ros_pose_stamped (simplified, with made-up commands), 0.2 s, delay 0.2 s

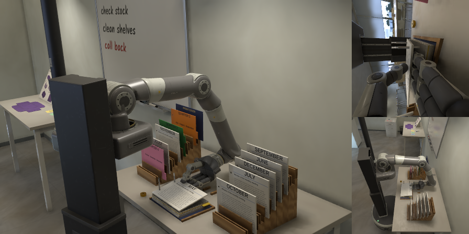R 367 -48 59, -93 23 -28, 27 -6 -96, 5, tips 0 -18 175, 30 11 189, 0 10 189, -30 10 189. Base. Camera -889 -1152 861, 71 64 -28, 66 -75 -6
pose: {position: {x: 0.3675, y: -0.0481, z: 0.0590}, orientation: {x: -0.628, y: -0.495, z: 0.370, w: 0.473}}
gripper: {position: 0.0047}
thumb: {thumb_x: 0.0000, thumb_y: -0.0179, thumb_z: 0.1748}
index: {index_x: 0.0303, index_y: 0.0106, index_z: 0.1893}
middle: {middle_x: 0.0000, middle_y: 0.0101, middle_z: 0.1892}
ring: {ring_x: -0.0303, ring_y: 0.0100, ring_z: 0.1892}
base: {forward: 0.0000, left: 0.0000, turn_left: 0.000}

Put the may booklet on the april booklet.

pose: {position: {x: 0.3882, y: -0.0804, z: 0.0592}, orientation: {x: -0.629, y: -0.495, z: 0.371, w: 0.472}}
gripper: {position: 0.0033}
thumb: {thumb_x: 0.0000, thumb_y: -0.0183, thumb_z: 0.1741}
index: {index_x: 0.0303, index_y: 0.0097, index_z: 0.1891}
middle: {middle_x: 0.0000, middle_y: 0.0092, middle_z: 0.1891}
ring: {ring_x: -0.0303, ring_y: 0.0097, ring_z: 0.1893}
base: {forward: -0.0001, left: 0.0000, turn_left: 0.000}
